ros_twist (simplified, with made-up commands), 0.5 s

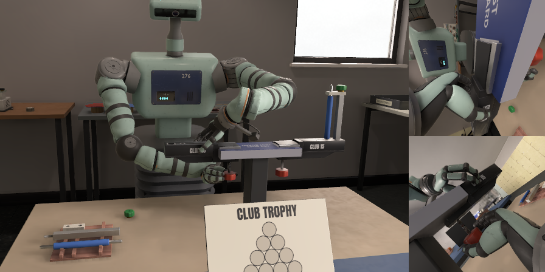R 496 104 135, 84 52 14, 50 -85 15, 41, tips 13 13 104, 18 68 106, 3 67 106. L 494 19 220, 0 -66 -75, 100 -1 0, 34, tips 12 -13 105, 17 -59 105, 2 -59 105. Base. Camera 1561 -181 498, -96 19 -22, 19 98 2

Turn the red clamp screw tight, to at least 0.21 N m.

right_twist: {linear: {x: -0.002, y: 0.003, z: 0.000}, angular: {x: 0.01, y: 0.00, z: -0.19}}
right_gripper: {position: 0.020}
right_thumb: {thumb_x: -0.002, thumb_y: 0.001, thumb_z: 0.000}
right_index: {index_x: -0.001, index_y: -0.006, index_z: 0.000}
right_middle: {middle_x: 0.000, middle_y: -0.007, middle_z: 0.000}
left_twist: {linear: {x: 0.001, y: 0.001, z: 0.000}, angular: {x: 0.00, y: 0.00, z: 0.00}}
left_gripper: {position: 0.019}
left_thumb: {thumb_x: 0.000, thumb_y: 0.000, thumb_z: 0.000}
left_index: {index_x: 0.000, index_y: 0.000, index_z: 0.000}
left_middle: {middle_x: 0.000, middle_y: 0.000, middle_z: 0.000}
cmd_vel: {linear: {x: 0.000, y: 0.000}, angular: {z: -0.002}}
